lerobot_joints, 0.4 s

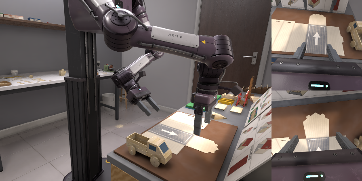R joints 43 13 -46 54 -78 -52 120, 528 -108 83, 0 0 -100, -23 -97 0, 110. L joints 30 9 -125 86 81 -58 37, 323 -59 84, 80 -19 -57, -23 -97 0, 60. Torso joints 825. Base. Camera 533 -703 338, -40 88 -24, 91 42 3
{"right_j1.pos": 43.4, "right_j2.pos": 12.6, "right_j3.pos": -45.8, "right_j4.pos": 53.9, "right_j5.pos": -78.0, "right_j6.pos": -52.2, "right_j7.pos": 119.8, "right_grip.pos": 100, "left_j1.pos": 29.9, "left_j2.pos": 9.0, "left_j3.pos": -125.4, "left_j4.pos": 86.4, "left_j5.pos": 80.9, "left_j6.pos": -58.0, "left_j7.pos": 37.3, "left_grip.pos": 55, "t1.pos": 825.2, "forward.pos": 0.0, "left.pos": 0.0, "turn_left.pos": 0.0}

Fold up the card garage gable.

{"right_j1.pos": 43.1, "right_j2.pos": 12.7, "right_j3.pos": -45.1, "right_j4.pos": 54.4, "right_j5.pos": -78.4, "right_j6.pos": -52.6, "right_j7.pos": 119.9, "right_grip.pos": 100, "left_j1.pos": 30.2, "left_j2.pos": 9.1, "left_j3.pos": -125.5, "left_j4.pos": 86.9, "left_j5.pos": 81.3, "left_j6.pos": -58.1, "left_j7.pos": 36.8, "left_grip.pos": 55, "t1.pos": 803.1, "forward.pos": 0.0, "left.pos": 0.0, "turn_left.pos": 0.0}
